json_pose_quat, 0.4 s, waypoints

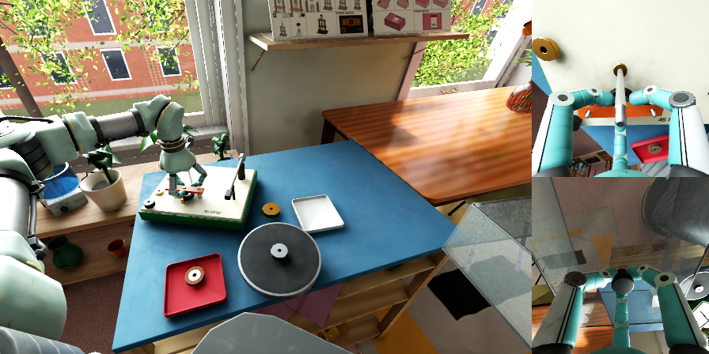R 398 -333 302, 0 0 -100, 0 100 0, 15, tips 0 -13 144, 14 10 144, -13 10 145. L 491 471 65, 0 0 -100, 71 -71 0, 27, tips 0 22 132, 17 -8 131, -20 -11 133. Base. Head 24 38. Camera 104 35 533, 72 32 -62, 41 -91 0
{"right": {"position": [0.398, -0.333, 0.302], "rotation": [0.000, 0.001, 1.000, -0.002], "gripper": 0.015, "thumb": [0.000, -0.013, 0.144], "index": [0.014, 0.010, 0.144], "middle": [-0.013, 0.010, 0.145]}, "left": {"position": [0.491, 0.471, 0.065], "rotation": [0.001, 0.924, 0.383, -0.001], "gripper": 0.027, "thumb": [0.000, 0.022, 0.132], "index": [0.017, -0.008, 0.131], "middle": [-0.020, -0.011, 0.133]}, "base": [0.000, 0.000, 0.000], "head": [0.418, 0.664]}

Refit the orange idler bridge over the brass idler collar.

{"right": {"position": [0.398, -0.333, 0.304], "gripper": 0.041, "thumb": [0.003, 0.015, 0.124], "index": [-0.032, -0.015, 0.082], "middle": [0.032, -0.014, 0.091]}, "left": {"position": [0.491, 0.471, 0.066], "gripper": 0.042, "thumb": [0.000, 0.029, 0.133], "index": [0.025, -0.015, 0.133], "middle": [-0.025, -0.014, 0.133]}}
